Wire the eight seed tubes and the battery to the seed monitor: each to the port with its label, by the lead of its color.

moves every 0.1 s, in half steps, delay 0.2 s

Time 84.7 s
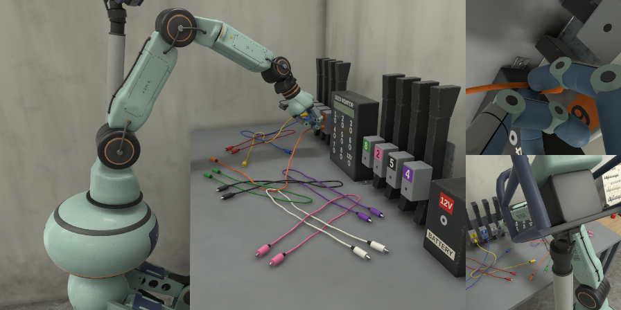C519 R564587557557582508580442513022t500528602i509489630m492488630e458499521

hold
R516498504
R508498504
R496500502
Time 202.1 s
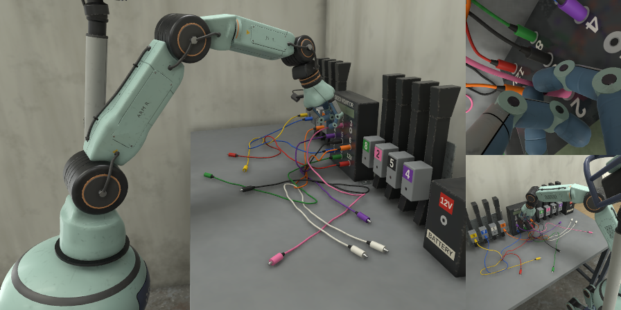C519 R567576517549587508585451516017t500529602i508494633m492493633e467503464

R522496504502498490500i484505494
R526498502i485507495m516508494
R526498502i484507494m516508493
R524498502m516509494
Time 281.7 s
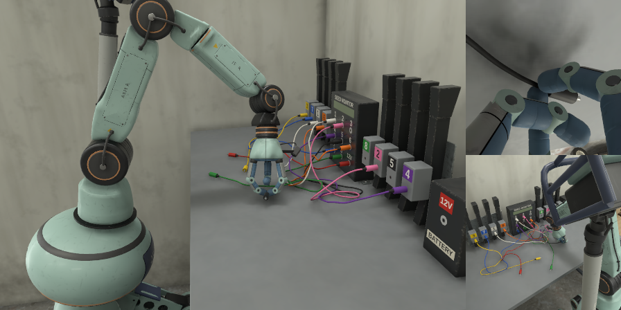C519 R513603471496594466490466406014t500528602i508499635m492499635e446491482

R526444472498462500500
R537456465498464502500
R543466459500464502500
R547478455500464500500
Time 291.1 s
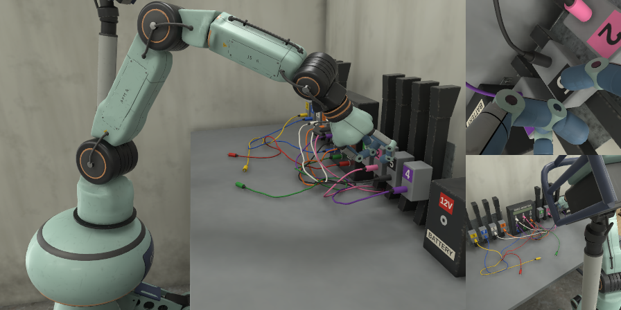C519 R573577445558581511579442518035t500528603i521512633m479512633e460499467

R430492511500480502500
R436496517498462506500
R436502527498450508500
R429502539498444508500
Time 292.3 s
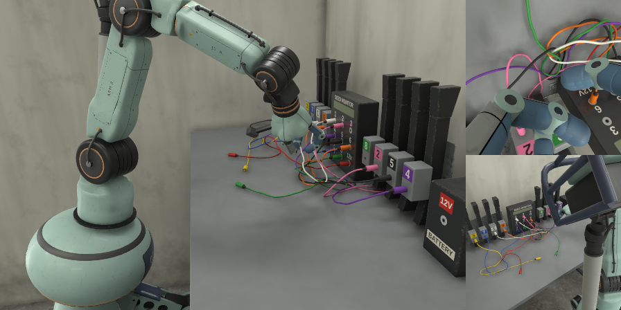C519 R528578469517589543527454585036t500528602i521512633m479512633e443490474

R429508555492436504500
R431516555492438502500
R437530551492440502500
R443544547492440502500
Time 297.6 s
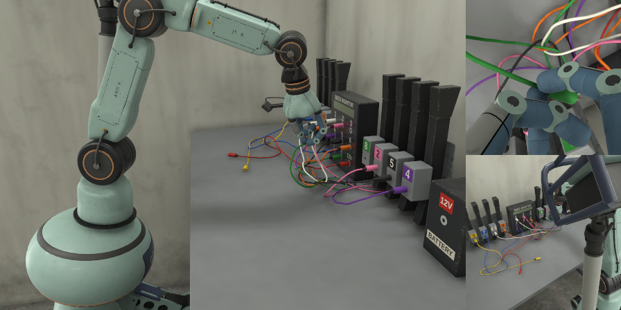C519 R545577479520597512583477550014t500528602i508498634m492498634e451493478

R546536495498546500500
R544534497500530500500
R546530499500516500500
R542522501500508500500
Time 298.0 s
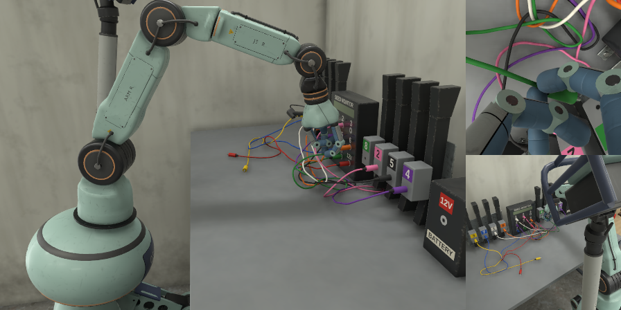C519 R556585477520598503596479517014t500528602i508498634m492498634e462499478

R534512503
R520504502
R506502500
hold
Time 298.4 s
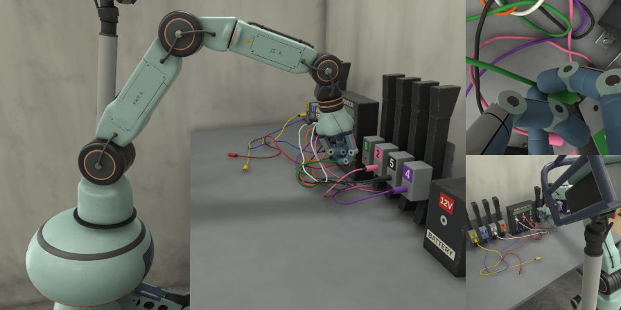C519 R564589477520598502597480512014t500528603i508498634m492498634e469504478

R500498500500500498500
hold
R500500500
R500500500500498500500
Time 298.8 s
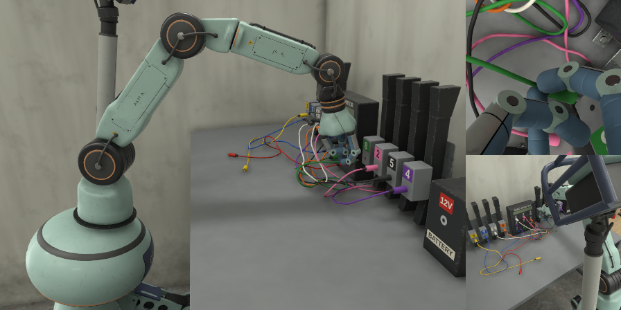C519 R565589478521598502597479512014t500528602i508498634m492498634e468504478

R504496498500494500500
R510492496502492500500
R514494498502494500500
R514496500
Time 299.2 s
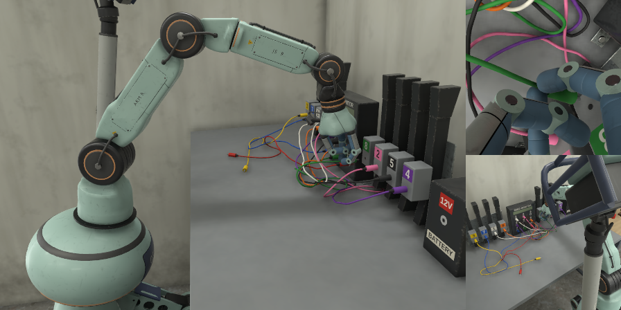C519 R565589477521598503597479514014t500528603i508498634m492498634e469504478

R512500502
R512500500
R512500500
R510500500
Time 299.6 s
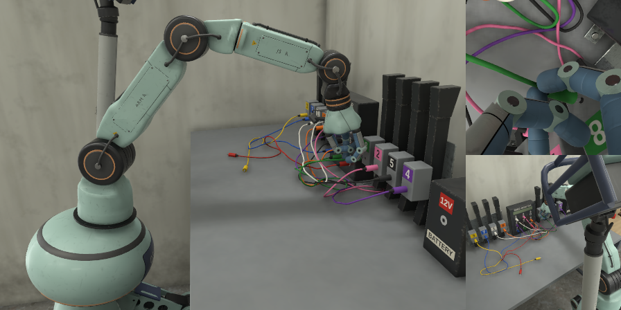C519 R568588477521598504596479516014t500528602i508498634m492498634e471506477

R506500502
hold
hold
hold
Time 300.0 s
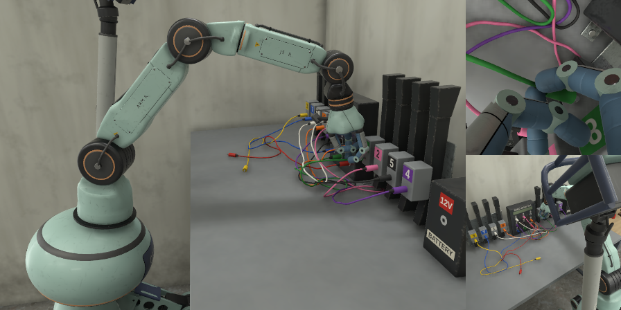C519 R569588478521598504596479516015t500528602i508497634m492497634e472507477

R506500500502500482500
R510500500503500466500
R512496502505500462500
R518498504505498462500
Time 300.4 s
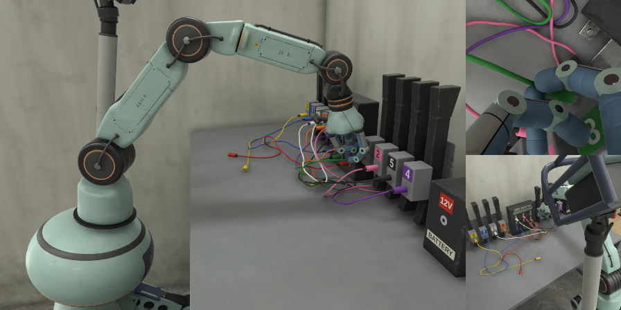C519 R570588477529596505594471516016t500528603i508495633m492495633e468503478

R522498504505498462500
R524496502505500466500
R528496500502502478500i483506492m517508493
R530496502i482506492m518508493
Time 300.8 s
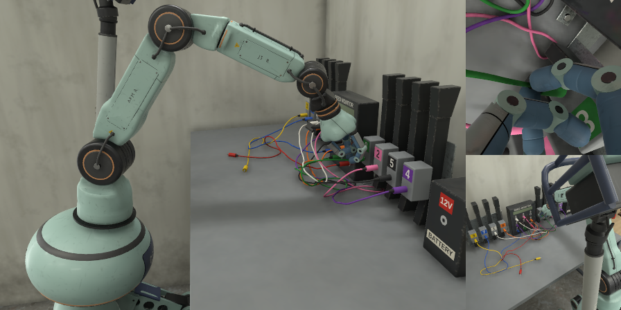C519 R573588478553585509583447515020t500528602i508491631m492490631e461499477

R524500502
hold
R520498502
R518498502
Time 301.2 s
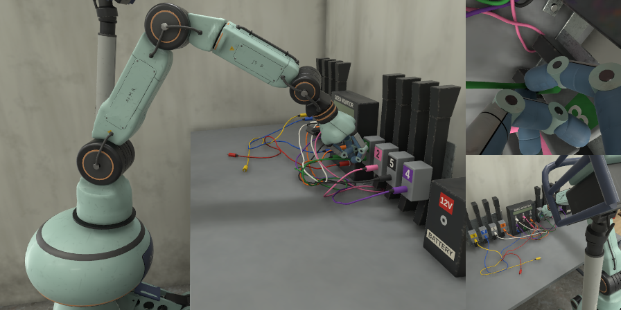C519 R574587478557581509580442514023t500528603i509488630m493487629e461499477

R508498500
R496500500
R486500500
R478502498
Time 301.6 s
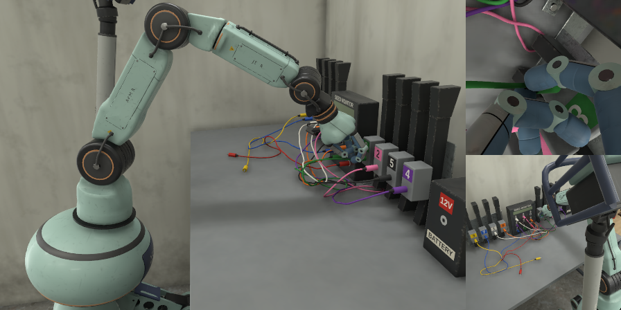C519 R574587478558581509580441514022t500528602i508489631m493488630e460498477

R484500500
R492498500
hold
R496498500
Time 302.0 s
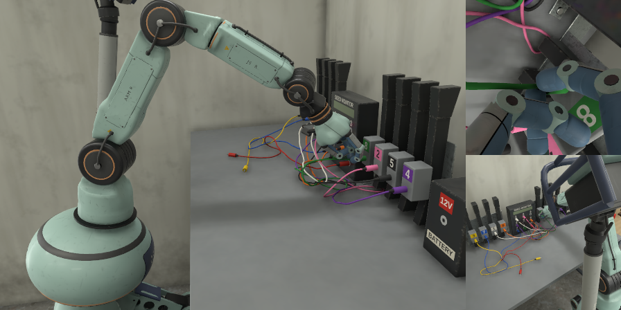C519 R571588478558581509580441514014t500528602i508498635m492497635e458497478

Rt500489514i498503497m502503497
Rt500462528i509510496m490511496
Rt500453526i516515494m483516494
Rt500463515i516515495m483516495
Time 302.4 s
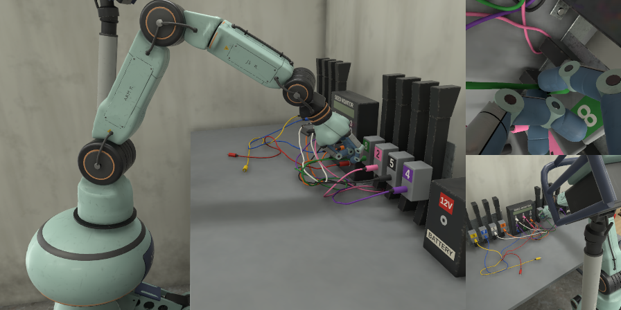C519 R571588478558581509580441514008t500515617i510502634m490500634e458497477

R500500500t500471506i507507500m493508500
R498490500t500479504i500501503m500501503
R496476500t500482504
R494464500i498498501
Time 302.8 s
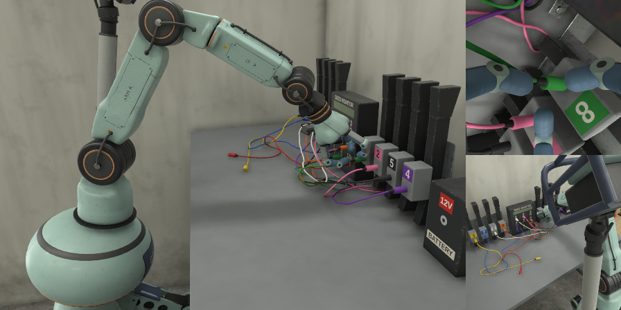C519 R571586478558581509580441513037t500474631i523514631m477514631e457496478

R494462500t500497501
R494470500t500508500
R496480500t500511499
R498490500t500509499
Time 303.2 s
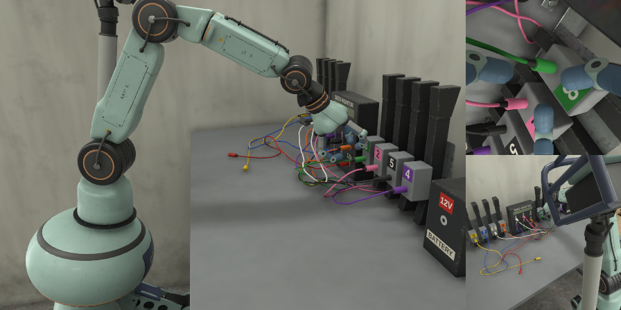C519 R569579478558581509580441514039t500467634i521512633m479512633e453494478

hold
hold
R500500500t500507503
Rt500520504
Rt500526496
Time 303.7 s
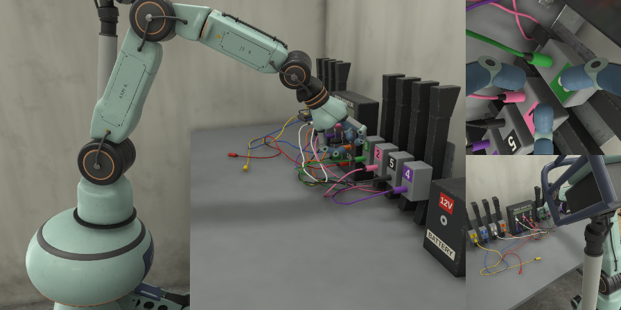C519 R569578478558581509580441514033t500476633i521512633m479512633e453494478

Rt500531482
Rt500530474
Rt500526473
hold
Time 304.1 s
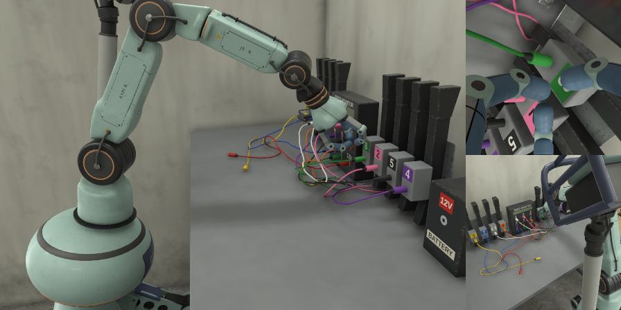C519 R569578478558581509580441514022t500508625i521512633m479512633e453494478

Rt500507491
hold
hold
R470496500500498500500
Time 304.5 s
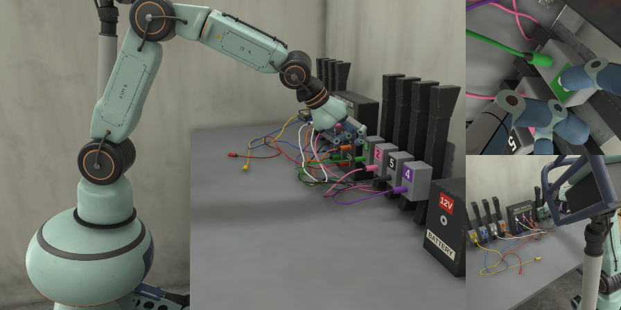C519 R569578478558581509580441514036t500528603i521512633m479512633e453494478

R440490501500494502500
R432482511498480504500
R438482525498462504500
R443482543500450506500
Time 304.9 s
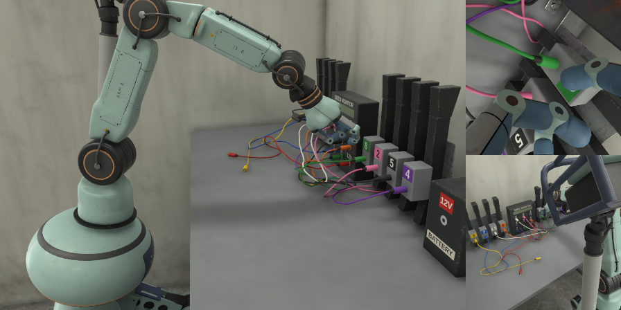C519 R561576478557581511579442517036t500529602i521512633m479512633e444490478

R447482559498444508500
R447488569496442508500
R445496575498440508500
R445502575498438506500
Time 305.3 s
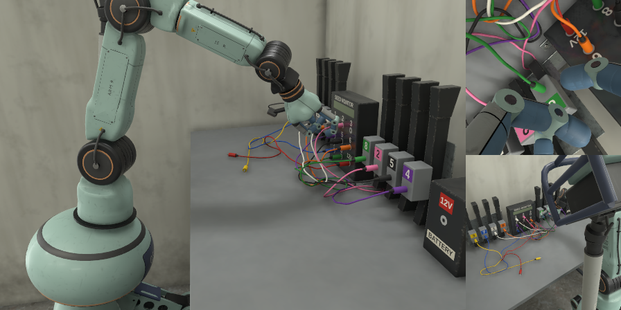C519 R548572489547584529570445547036t500529602i521512633m479512633e438488479

R445506575496436506500
R445508575494438506500
R447510577494438506500
R445510577494438504500
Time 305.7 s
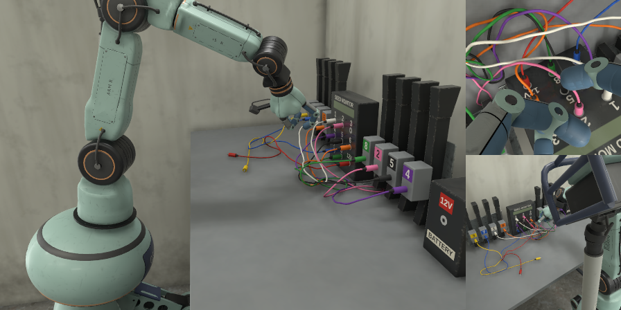C519 R535573505527586543544450575036t500528602i521512633m479512633e437488480

R445510577494438504500
R445508577494438504500
R445510577494440502500
R445510577494440500500
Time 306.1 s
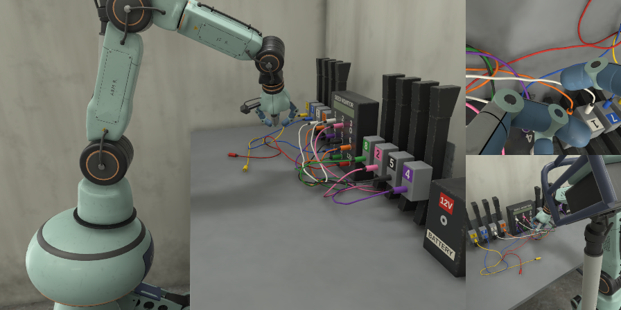C519 R522575522504589545506455589036t500529602i521512633m479512633e440488482

R445510577494438500500
R447514575494440500500
R449522575496440500500
R449534571496440498500
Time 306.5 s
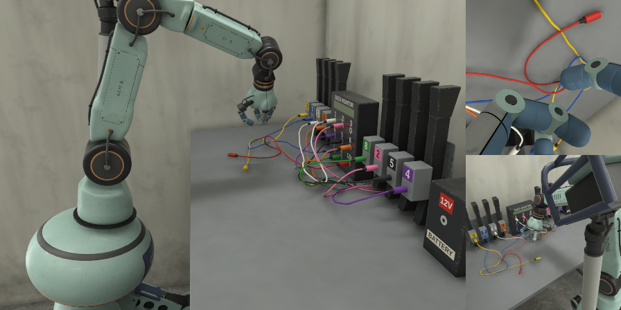C519 R509578538485592537464460584036t500529602i521512633m479512633e443490486

R455546563496442496500
R463554551496448496500
R471558540496454498500
R480552528498468498500
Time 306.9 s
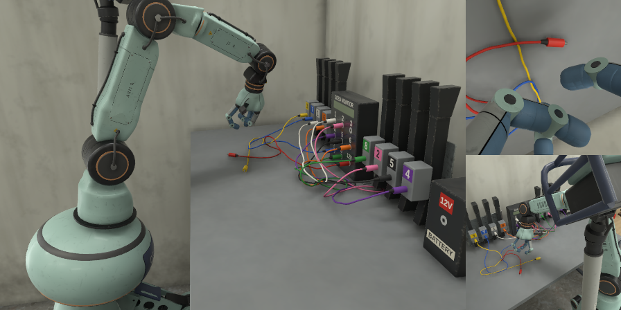C519 R497587553472593522427464559036t500528602i521512633m479512633e449494494

R486542520500480498500
R492522508
R498508502
R500500500500500500500
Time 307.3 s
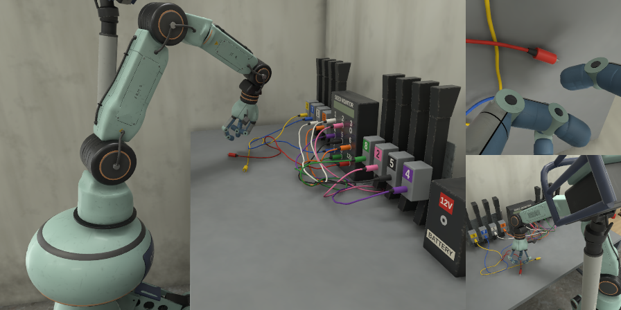C519 R493596558470594516418466546036t500529602i521512633m479512633e453497499

hold
R502504500
R502522500500502500500
R502542500
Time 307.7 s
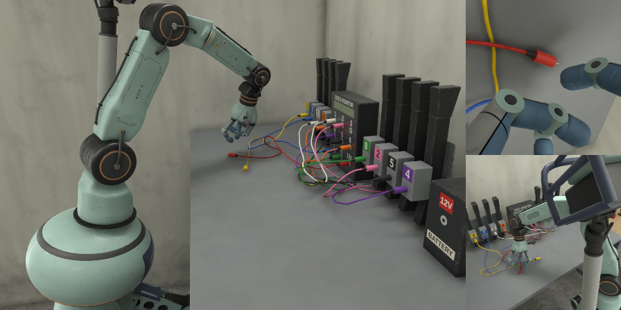C519 R493596558470594516418466545036t500528602i521512633m479512633e453497499

R502550500502502500500
R502548500
R502538498500502500500
R502528500
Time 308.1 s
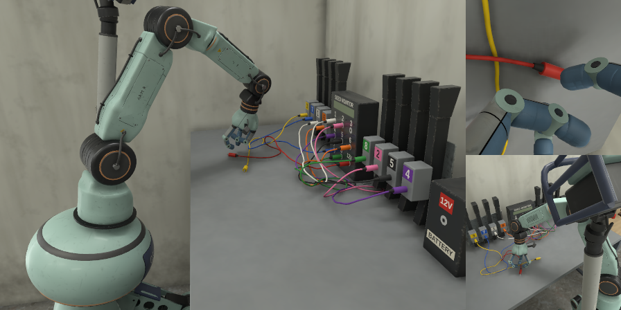C519 R494605558470594517418465546036t500529602i521512633m479512633e457500501

R500516500
hold
hold
hold
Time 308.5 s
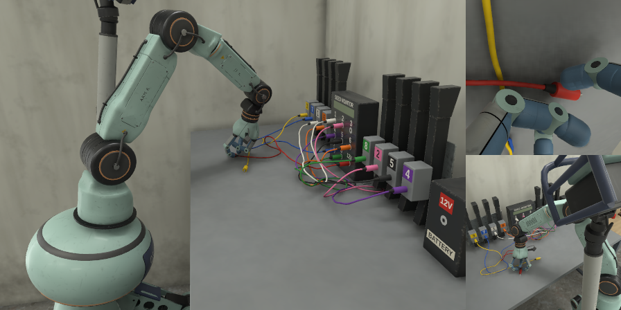C519 R494610558470594517419465547036t500528602i521512633m479512633e458501502

Ri488493503m512493503
Ri487492501m513492501
Ri486492498m515491498
Ri483491492m517490492
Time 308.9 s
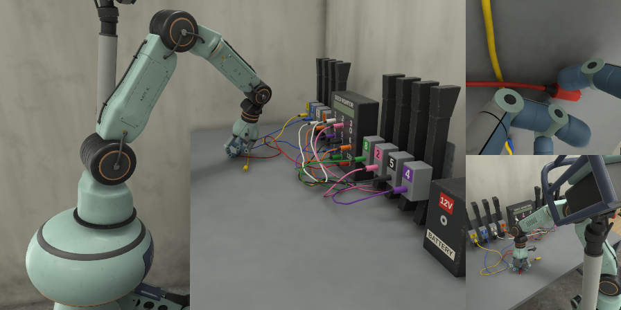C519 R494610558470594517419466547024t500529602i514508635m486508635e458501502

Ri483491491m517491491
Ri483493491m517493490
Ri484497491
Rm516498490
